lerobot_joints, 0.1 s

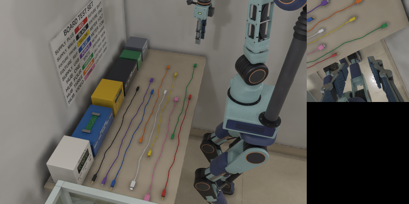R joints -29 3 -76 114 3 66 -37, 285 -263 296, -1 1 -100, -20 -98 -1, 48. Torso joints 358. Base. Camera 165 1074 1074, 19 -70 -68, -96 -27 0
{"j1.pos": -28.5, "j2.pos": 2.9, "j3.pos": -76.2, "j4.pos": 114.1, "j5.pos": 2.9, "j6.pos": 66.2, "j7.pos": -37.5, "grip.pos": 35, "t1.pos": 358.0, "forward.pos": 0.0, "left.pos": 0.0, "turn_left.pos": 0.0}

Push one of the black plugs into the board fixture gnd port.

{"j1.pos": -32.1, "j2.pos": 4.2, "j3.pos": -73.9, "j4.pos": 118.7, "j5.pos": 5.8, "j6.pos": 58.8, "j7.pos": -22.4, "grip.pos": 14, "t1.pos": 358.0, "forward.pos": -0.2, "left.pos": 0.2, "turn_left.pos": 0.0}
